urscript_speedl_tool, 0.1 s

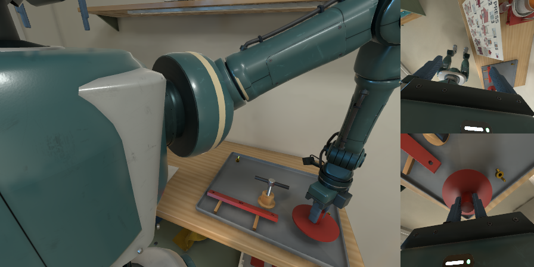R 346 440 360, 0 100 0, 89 0 46, 26. L -352 -31 525, 0 100 0, 81 0 59, 110. Base. Camera 522, 1 45 89, 100 -2 0

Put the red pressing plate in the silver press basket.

speedl(in_tool([-0.003, 0.000, -0.169, 0.00, 0.00, 0.00]), a=5) # right
rq_move(255) # right
speedl(in_tool([0.000, 0.000, 0.000, 0.00, 0.00, 0.00]), a=5) # left
rq_move(0) # left
set_base([0.000, 0.000, 0.00])
